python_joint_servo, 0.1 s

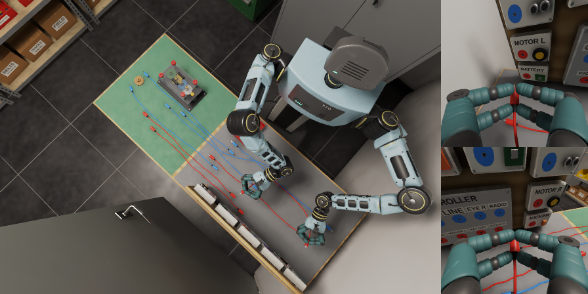R joints 100 -6 -130 94 48 -89 -132, 535 -30 1016, 81 -36 -47, -40 -92 1, 0, tips 19 -7 109, 19 7 108, -19 10 109, -19 -11 109. L joints 107 52 -147 114 1 -64 -158, 576 327 1012, 87 26 -42, 16 -95 -25, 1, tips 19 9 108, 19 -8 106, -19 -10 110, -19 11 110. Torso joints 800. Base. Camera 569 -132 2213, -12 -8 -99, -54 84 0
right.servo_j([1.749, -0.108, -2.274, 1.647, 0.831, -1.561, -2.308])
right.gripper.move(0.000)
right.move_thumb(0.019, -0.007, 0.109)
right.move_index(0.019, 0.007, 0.108)
right.move_middle(-0.019, 0.010, 0.109)
right.move_ring(-0.019, -0.011, 0.109)
left.servo_j([1.862, 0.914, -2.559, 1.994, 0.013, -1.120, -2.757])
left.gripper.move(0.001)
left.move_thumb(0.019, 0.009, 0.108)
left.move_index(0.019, -0.008, 0.106)
left.move_middle(-0.019, -0.010, 0.110)
left.move_ring(-0.019, 0.011, 0.110)
torso.move(0.800)
base.move(0.000, 0.000, 0.000)

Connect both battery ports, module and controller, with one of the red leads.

right.servo_j([1.577, -0.171, -2.244, 1.450, 0.648, -1.467, -2.428])
right.move_thumb(0.019, -0.006, 0.108)
right.move_index(0.019, 0.006, 0.108)
right.move_middle(-0.019, 0.007, 0.108)
right.move_ring(-0.019, -0.008, 0.108)
left.servo_j([1.752, 0.957, -2.539, 1.817, -0.229, -0.841, -2.768])
left.gripper.move(0.000)
left.move_thumb(0.019, -0.007, 0.092)
left.move_index(0.019, 0.013, 0.082)
left.move_middle(-0.019, 0.015, 0.082)
left.move_ring(-0.019, -0.014, 0.081)
torso.move(0.802)
